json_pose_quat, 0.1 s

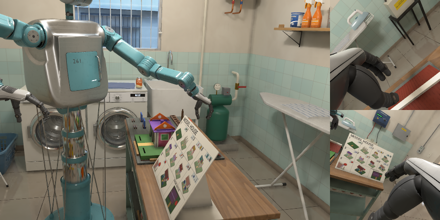R 337 -431 1130, 16 36 -92, 88 38 30, 96, tips 15 -12 123, 21 106 124, 4 106 125. L 632 357 1003, 0 0 -100, -69 -72 0, 38, tips 15 -21 124, 24 -73 126, 6 -73 125. Base. Camera 1279 -981 1450, -53 80 -27, 83 56 4
{"right": {"position": [0.337, -0.431, 1.130], "rotation": [0.031, -0.520, -0.830, -0.199], "gripper": 0.096, "thumb": [0.015, -0.012, 0.123], "index": [0.021, 0.106, 0.124], "middle": [0.004, 0.106, 0.125]}, "left": {"position": [0.632, 0.357, 1.003], "rotation": [0.000, 0.927, -0.375, 0.001], "gripper": 0.038, "thumb": [0.015, -0.021, 0.124], "index": [0.024, -0.073, 0.126], "middle": [0.006, -0.073, 0.125]}, "base": [0.000, 0.000, 0.000]}

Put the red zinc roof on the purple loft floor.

{"right": {"position": [0.337, -0.431, 1.125]}, "left": {"position": [0.632, 0.357, 0.998], "thumb": [0.015, -0.020, 0.124], "index": [0.024, -0.074, 0.126]}}
